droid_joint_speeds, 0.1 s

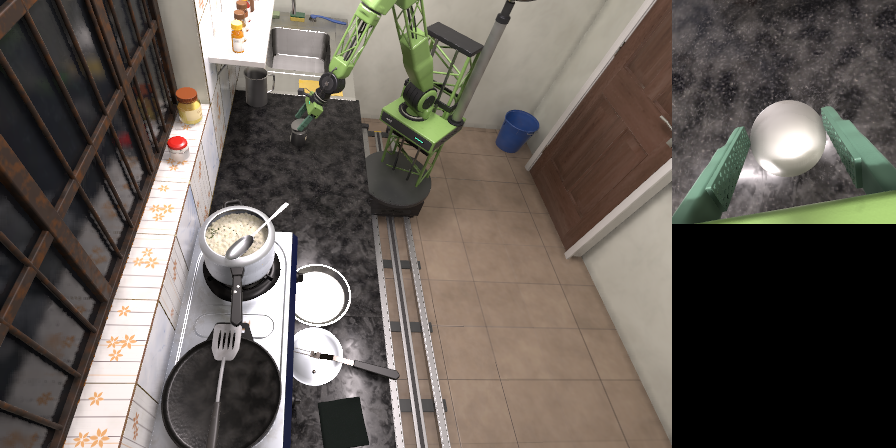R joints 14 25 130 -113 13 -47, 722 -213 118, 43 -32 -84, -59 -80 0, 76. Torso joints 532. Base. Camera 1726 775 1248, -50 -34 -79, -68 72 13

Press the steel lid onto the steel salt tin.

[0.01, 0.06, 0.00, -0.26, 0.03, 0.26, 0.40, 0.001, 0.000, 0.000, 0.00]
